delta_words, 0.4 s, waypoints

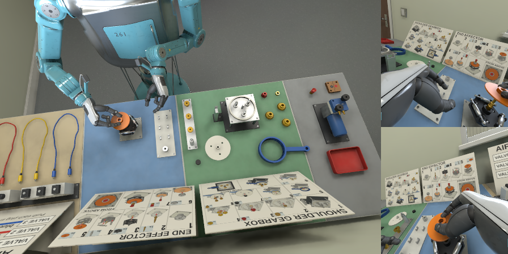R -330 773 307, 83 55 -2, -2 0 -100, 8, tips 16 31 124, 15 63 125, 7 45 63. L -208 813 379, -54 57 -61, -75 0 66, 18, tips 15 -24 124, 15 -71 126, 6 -44 74. Base. Camera 1734, -5 94 33, 100 5 0

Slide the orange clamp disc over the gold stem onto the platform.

R right 4 down 11 away 4 ccw 1 close 8t501506499i501494499m500500500 L down 1 tipaway 0 open 1t500500500i500500500m500500500 B500500500
